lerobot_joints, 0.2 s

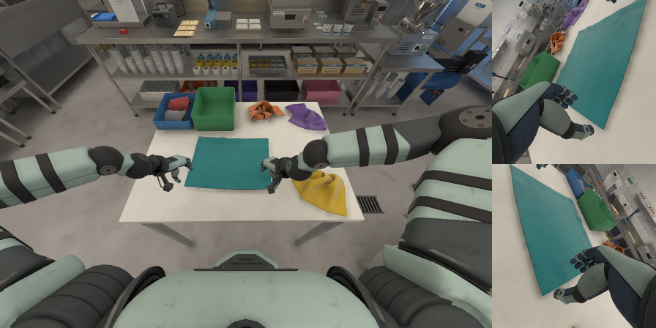R joints 115 34 53 128 40 28 -35, 439 -85 863, 0 0 -100, 88 48 -1, 54, tips 12 6 104, 18 73 105, 3 73 105, -10 73 102. L joints 126 66 39 126 34 14 -68, 445 237 864, 0 0 -100, -88 48 0, 54, tips 12 -6 104, 17 -73 105, 3 -73 105, -10 -73 102. Torso joints 690. Base. Head 0 56. Camera 124 1 1411, 56 0 -83, 0 -100 0
{"right_j1.pos": 115.2, "right_j2.pos": 34.0, "right_j3.pos": 53.0, "right_j4.pos": 127.8, "right_j5.pos": 39.9, "right_j6.pos": 27.6, "right_j7.pos": -35.2, "right_grip.pos": 67, "right_thumb_x.pos": 12.5, "right_thumb_y.pos": 6.1, "right_thumb_z.pos": 104.5, "right_index_x.pos": 18.0, "right_index_y.pos": 72.6, "right_index_z.pos": 105.4, "right_middle_x.pos": 3.5, "right_middle_y.pos": 72.9, "right_middle_z.pos": 105.3, "right_ring_x.pos": -10.3, "right_ring_y.pos": 73.2, "right_ring_z.pos": 101.9, "left_j1.pos": 125.9, "left_j2.pos": 65.7, "left_j3.pos": 38.9, "left_j4.pos": 126.0, "left_j5.pos": 33.7, "left_j6.pos": 13.9, "left_j7.pos": -68.3, "left_grip.pos": 67, "left_thumb_x.pos": 12.1, "left_thumb_y.pos": -6.2, "left_thumb_z.pos": 104.5, "left_index_x.pos": 17.5, "left_index_y.pos": -72.6, "left_index_z.pos": 105.3, "left_middle_x.pos": 3.0, "left_middle_y.pos": -72.7, "left_middle_z.pos": 104.9, "left_ring_x.pos": -10.1, "left_ring_y.pos": -73.0, "left_ring_z.pos": 101.8, "t1.pos": 690.1, "forward.pos": 0.0, "left.pos": 0.0, "turn_left.pos": 0.0, "pan.pos": 0.0, "tilt.pos": 56.0}

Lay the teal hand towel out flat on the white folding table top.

{"right_j1.pos": 111.6, "right_j2.pos": 34.4, "right_j3.pos": 51.9, "right_j4.pos": 125.3, "right_j5.pos": 34.4, "right_j6.pos": 27.5, "right_j7.pos": -44.2, "right_grip.pos": 68, "right_thumb_x.pos": 12.5, "right_thumb_y.pos": 6.0, "right_thumb_z.pos": 104.5, "right_index_x.pos": 17.9, "right_index_y.pos": 72.8, "right_index_z.pos": 105.4, "right_middle_x.pos": 3.5, "right_middle_y.pos": 73.0, "right_middle_z.pos": 105.3, "right_ring_x.pos": -10.3, "right_ring_y.pos": 73.1, "right_ring_z.pos": 101.9, "left_j1.pos": 121.7, "left_j2.pos": 64.0, "left_j3.pos": 38.2, "left_j4.pos": 122.7, "left_j5.pos": 28.3, "left_j6.pos": 11.0, "left_j7.pos": -75.6, "left_grip.pos": 67, "left_thumb_x.pos": 12.2, "left_thumb_y.pos": -5.9, "left_thumb_z.pos": 104.5, "left_index_x.pos": 17.4, "left_index_y.pos": -72.8, "left_index_z.pos": 105.3, "left_middle_x.pos": 3.0, "left_middle_y.pos": -72.7, "left_middle_z.pos": 104.9, "left_ring_x.pos": -10.1, "left_ring_y.pos": -73.2, "left_ring_z.pos": 101.8, "t1.pos": 690.1, "forward.pos": 0.0, "left.pos": 0.0, "turn_left.pos": 0.0, "pan.pos": 0.0, "tilt.pos": 56.0}
